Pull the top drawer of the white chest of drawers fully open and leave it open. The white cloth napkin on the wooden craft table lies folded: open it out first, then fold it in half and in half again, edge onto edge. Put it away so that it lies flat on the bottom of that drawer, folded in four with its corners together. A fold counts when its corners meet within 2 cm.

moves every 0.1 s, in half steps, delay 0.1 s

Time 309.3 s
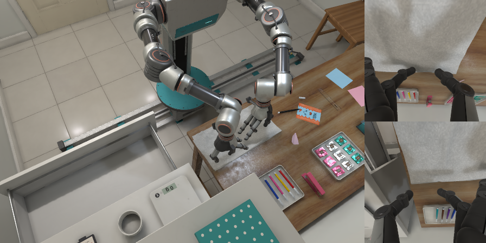C560 R549758353507598483587502548051t500465645i523603629m500533647r477602629e481691420 L597764392516596475587499550042t500530645i523398629m500471647r477398629e607693485

hold
R487482503504500501500 L475498508503500503500
R478464505506500499500 L450498519507500506500
R474462506506500499500 L430496526509502506500
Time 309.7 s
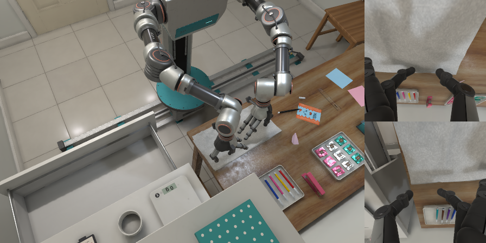C560 R548757353507598484587502549051t500465645i523603629m500533647r477602629e481690420 L595764392515596476587499550043t500532645i523397629m500471647r477398629e607693485

R478470505506500501500 L417494527510502509500
R489484501 L417496527512500509500
R498496500502500500500 L427498527512500509500
L435498523510500509500
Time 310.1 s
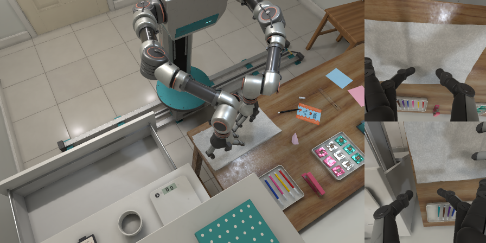C560 R544750354507599488587500549051t500465645i523603629m500533647r477602629e478687420 L578763398509598483587501549043t500532645i523397629m500471647r477398629e603691484

L444498519509500506500
L455500516507502506500
L468500513
L484500506501500502500
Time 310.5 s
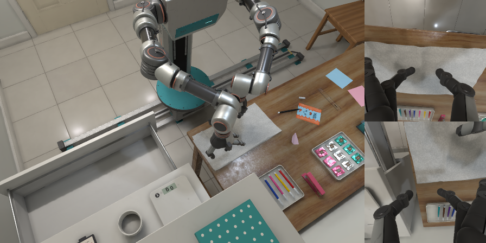C560 R544750354507599488587500549051t500465645i523603629m500533647r477602629e478687420 L565763403504599489587502549043t500532645i523397629m500471647r477398629e598691483

L493498502
hold
L500500500
hold
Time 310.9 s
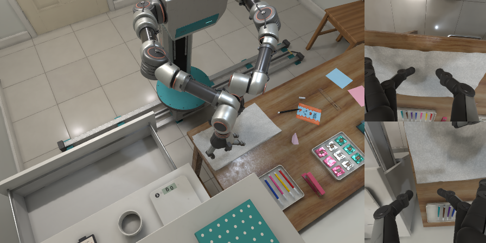C560 R544750354507599488587500549051t500465645i523603629m500533647r477602629e478687420 L563763403503599490587503549043t500532645i523397629m500471647r477398629e598691483

hold
hold
L502500500
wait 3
L499516498503498497500
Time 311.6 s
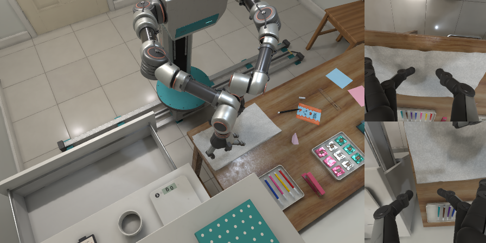C560 R544750354507599488587500549051t500465645i523603629m500533647r477602629e478687420 L563763404503599490587503549043t500532645i523397629m500471647r477398629e598691483

L495532497505498495500
L493536496505498495500
L497534495505496495500
L497528497505496495500
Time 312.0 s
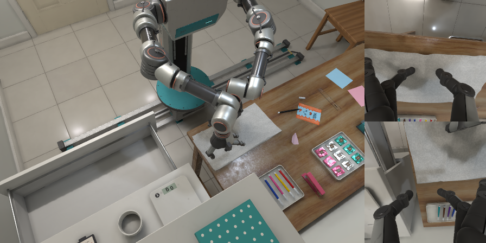C560 R544750354507599488587500549051t500465645i523603629m500533647r477602629e478687420 L562769403506600494587498550043t500532645i523397629m500471647r477398629e594695481

L496522499503498495500
L499516498
L499512498
L500512500
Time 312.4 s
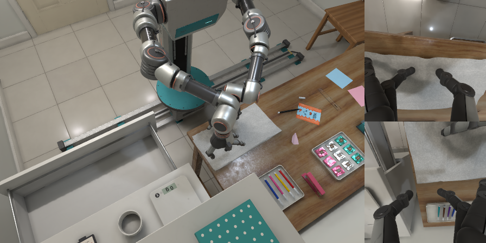C560 R544750354507599488587500549051t500465645i523603629m500533647r477602629e478687420 L562773402509600496586495551043t500532645i523397629m500471647r477398629e589700480

L500512500
L502512500m500498501
hold
Lm500497502
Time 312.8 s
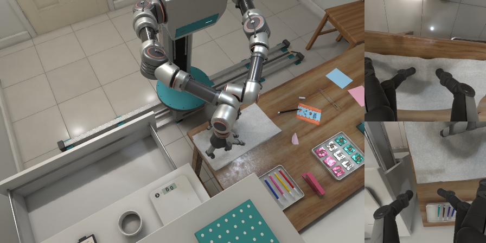C560 R544750354507599488587500549051t500465645i523603629m500533647r477602629e478687420 L562774402508600495586496551042t500532645i523397629m500472645r477398629e589700480

Lm500497502
Lt500497500m500500502
Lt500491500m500506501
L505510503t500496499m500503500
L507512504t500485496i500504503m500522494r500504503
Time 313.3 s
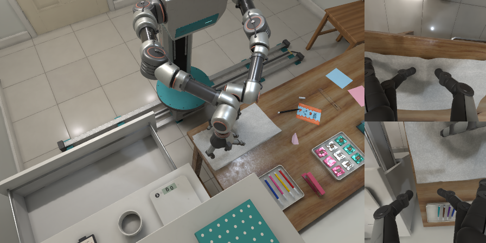C560 R544750354507599488587500549051t500465645i523603629m500533647r477602629e478687420 L562774402508600495586496551037t500528645i523397629m500474646r477398629e589700480

L507510504t500497500i500499500m500502501r500499500
L505508503t500497501m500501503
L503506503t500499501i500498499m500499502
L503506503t500484495i500503503m500521492r500503503
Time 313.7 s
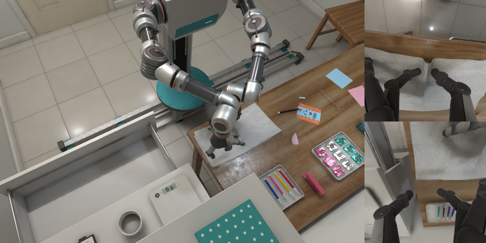C560 R544750354507599488587500549051t500465645i523603629m500533647r477602629e478687420 L563774403509600495586495551020t500521644i523398629m500484644r477398629e590700480

L504508501t500471486i500506505m500539477r500506505
L504506501t500471485i500506505m500538476
Lt500480491i500506505m500523487r500506505
Lt500486495i500506505m500516493r500506505
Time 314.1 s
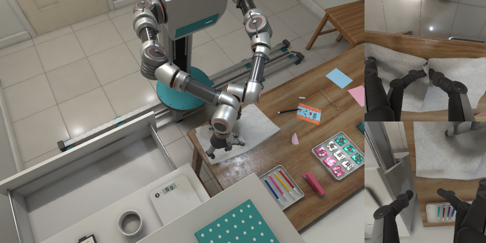C560 R544750354507599488587500549051t500465645i523603629m500533647r477602629e478687420 L564775403509600496586495551000t500512641i523403634m500496640r477403634e591700481

Lt500492498i500507505m500508498r500507505
Li500507505m500509497r500507505
Lt500480490i500503502m500524486r500503502
Lt500471482i500504502m500536473r500503502
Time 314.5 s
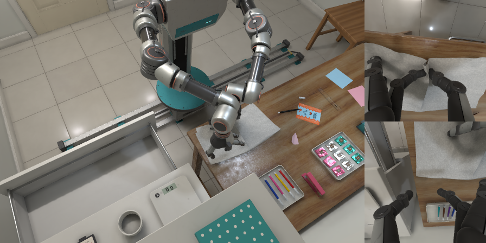C560 R544750354507599488587500549051t500465645i523603629m500533647r477602629e478687420 L564774403509600496586495551000t500512643i523409638m500496641r477410639e591700481

Lt500470481m500536472
Li500505503r500503502
Li500507504m500537471
Lr500502501
R502502500t500503500m500497500 L502506500500500500500i500507504
R517508508t500504499i500499501m500493499r500500501 L502504500493502504500t500470481i500507504
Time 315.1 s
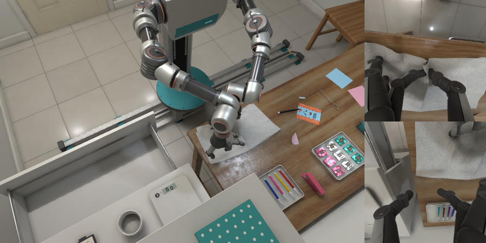C560 R544750354507599488587500549050t500465645i523603629m500533647r477602629e478687420 L564774403508600495586495551000t500511643i523411639m500496641r477414642e591700481

R535516515500500502500t500517496i500495504m500475493r500497503 L504500501485504511500i500507504r500502501
R552520523t500503500i500499501m500496500r500500501 L506498501480504514500i500506503r500503501
R561524527501502502500t500499501m500505501e553508511 L506498501480504514500i500504502
R567526531501502504500i500502498m500512503e566510516 L502496500480504514500i500504502r500503501
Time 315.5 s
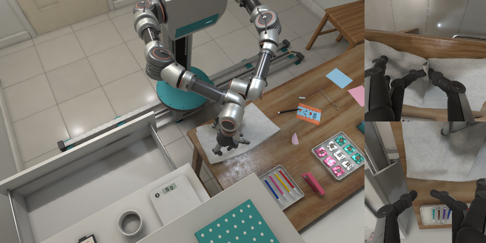C560 R552754358506599488587501549028t500474643i523601631m500520644r477602630e482689421 L564774403501599484587508549000t500511643i523418643m500496641r477417643e600696483

R570528532r500501499e570516517 L502494500480504516500i500503501r500504502
R568528531501500504500 L504494501480504516500r500505502
R563524530 L504494501480504514500
R557522527500502502500 L502494500480504514500
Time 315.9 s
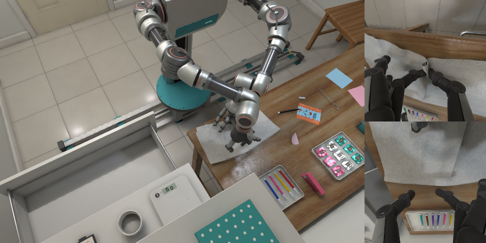C560 R567759365502599489588503548043t500469645i523602629m500529646r477601631e497692425 L565773403490595469586524544000t500511643i523422645m500496641r477421645e612693487

R548520522500502502500 L502494500482504514500
R542518521 L501498502489504510500
R537516517500500502500
R530512514
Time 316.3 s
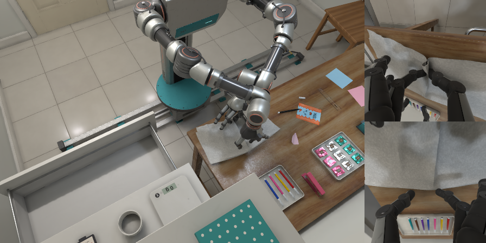C560 R577764370501599489588504547043t500469645i523602629m500529646r477601630e509698430 L565772403482590460585535539000t500511643i523422645m500496641r477423645e620694491

R522510510
R513504505
R506502501
hold
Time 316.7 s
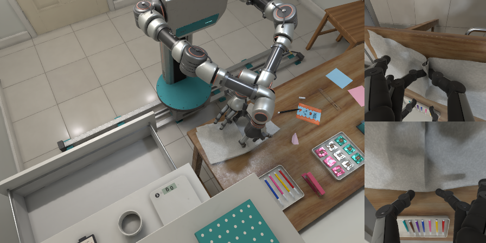C560 R581765372500599489588505547043t500469645i523602629m500529646r477601630e516701435 L565772403482590460585535539000t500511643i523422645m500496641r477423645e621694491

hold
R498518500
R498534500
R500536500
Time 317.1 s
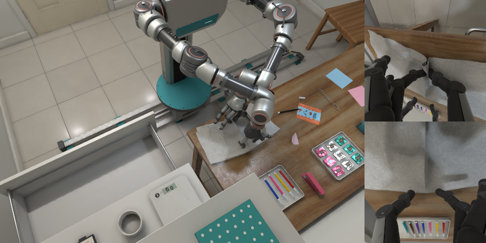C560 R581767372500599489588505547043t500469645i523602629m500529646r477601630e516702435 L565772403482590460585535539000t500511643i523422645m500496641r477423645e621694491

R500528500
R500520500
R500512498
R500510500
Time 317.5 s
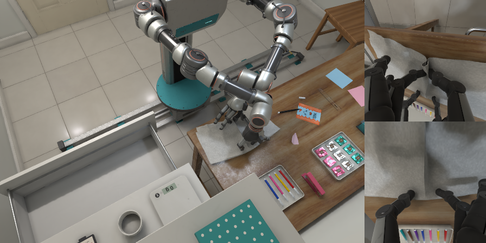C560 R581773372500599489588505547043t500469645i523602629m500529646r477601630e517706435 L565772403482590460585535539000t500511643i523422645m500496641r477423645e621694491

R500512500
hold
Rm500502502
R498510500
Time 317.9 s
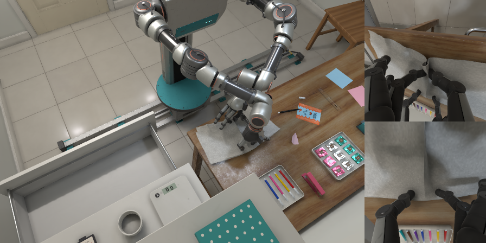C560 R581774372501599489588505547042t500469645i523602629m500529645r477601630e517706436 L565772403482590460585535539000t500511643i523422645m500496641r477423645e621694491

L500500498
Rm500503502
Rt500503500m500499502
Rt500505500m500496501
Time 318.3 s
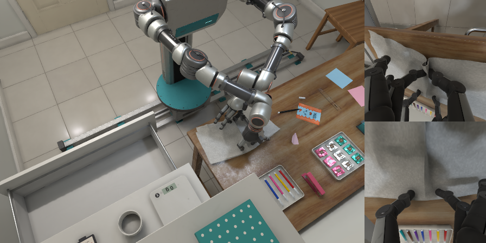C560 R581774372501599489588504547043t500469645i523602629m500529646r477601630e517706435 L565772403482590460585535539000t500511643i523422645m500496641r477423645e621694491

hold
Rt500505500m500496501 L500502498
Rt500505500m500496501
Rt500505500
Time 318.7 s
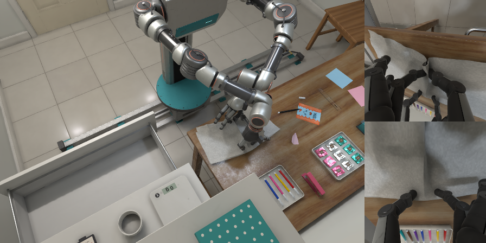C560 R581774372501599489588504547036t500473645i523602629m500527646r477601630e517706435 L565772403482590460585535539000t500511643i523422645m500496641r477423645e621694491

Rt500505500m500496501
Rt500505500m500496501
Rt500505500m500496501
Rt500505500m500496501
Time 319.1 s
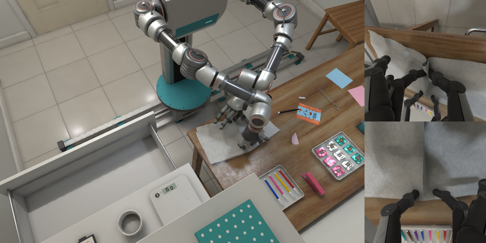C560 R581774372501599489588504547026t500479645i523602629m500523646r477601630e517706435 L565772403482590460585535539000t500511643i523422645m500496641r477423645e621694491

Rt500505500m500496501
Rt500505500m500496501
Rt500505500m500496501
Rt500505500m500496501
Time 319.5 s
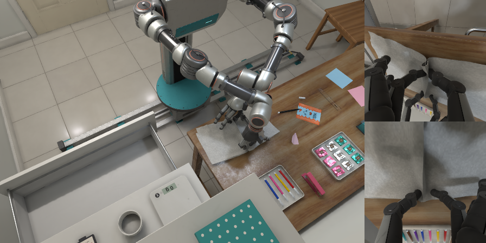C560 R581774372501599489588504547016t500484645i523602629m500518646r477601630e517706435 L565772403482590460585535539000t500511643i523422645m500496641r477423645e621694491

Rt500505500m500496501
Rt500505500m500497501
Rt500505500m500496501
Rt500506500m500496501
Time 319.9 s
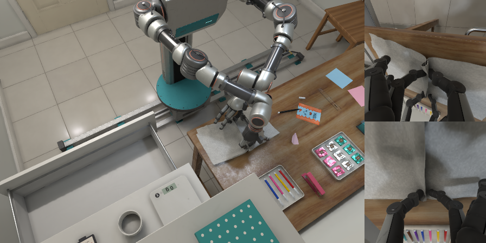C560 R581774372501599488588505547007t500489645i523602629m500513646r477601630e517706435 L565772403482590460585535539000t500511643i523422645m500496641r477423645e621694491

Rm500496501
Rt500506500m500496501
Rt500506499m500495500
Rt500503499m500498499
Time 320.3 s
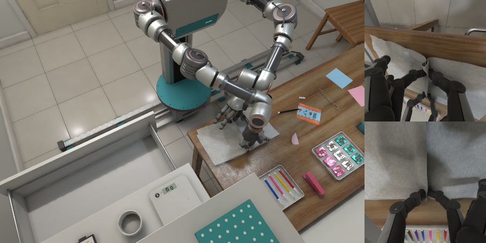C560 R581774372501599488588505547001t500492646i523602629m500510647r477601630e517706435 L565772403482590460585535539000t500511643i523422645m500496641r477423645e621694491

Rt500516492i500498502m500478489r500499500
Rt500528482i500496503m500460473r500497503
Rt500536473i500494505m500450458r500494505
Ri500494505r500494505
Ri500494505r500493505
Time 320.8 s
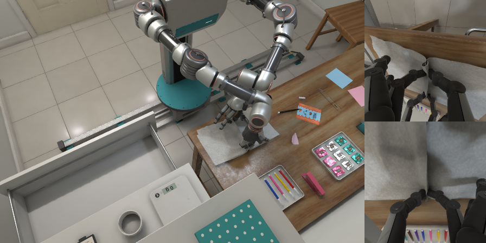C560 R581774372500599488588505547000t500494645i523599632m500510646r477598634e517706435 L565772403482590460585535539000t500511643i523422645m500496641r477423645e621694491

Ri500493505m500451459r500494504
Ri500493504r500496503
Ri500493504r500495503
R500508500502500500500i500493504r500495503 L500498498
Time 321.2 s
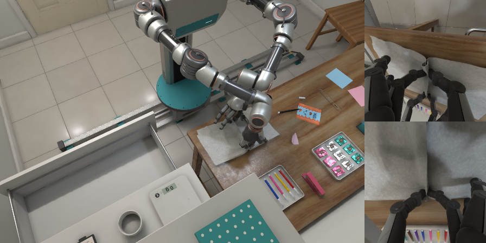C560 R581774372500599488588505547000t500494645i523591637m500510646r477590639e517706435 L565772403482590460585535539000t500511643i523422645m500496641r477423645e621694491

R500492500505500497500i500494503r500497502 L500484498
R500472502508500494500i500495503r500497501e488476491 L500468498e502492500
R498446501509498490500i500495503r500497501e479460486 L500448498e502466507
R498426501512496486500r500498501e477456486 L500432500
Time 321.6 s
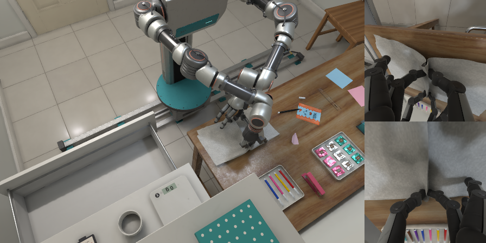C560 R581771372503600491588502547000t500494645i523584641m500510646r477586642e516704435 L565768403482590460585535539000t500511643i523422645m500496641r477423645e621692492

R495414505514496485500i500496502r500496502 L497416503
R492408506516498485500t500531479i500494503m500455467r500495503 L498410510502500499500
R489406510514498487500t500526484i500494503m500461475 L495408513
R486406515511500490500 L493410519504502499500
